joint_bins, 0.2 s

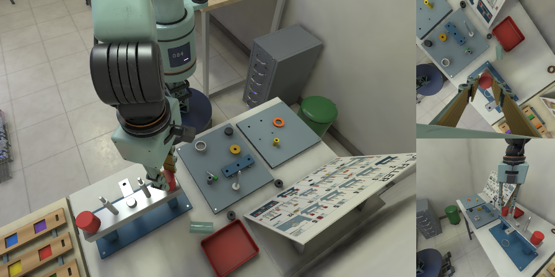R joints 25 43 81 0 56 -68, 840 -371 193, 0 0 -100, 68 -73 0, 40. Torso joints 153. Base. Camera 1126 -412 764, -48 28 -83, 50 86 0

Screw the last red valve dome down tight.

128 128 128 128 128 192 47 128 128 128 128
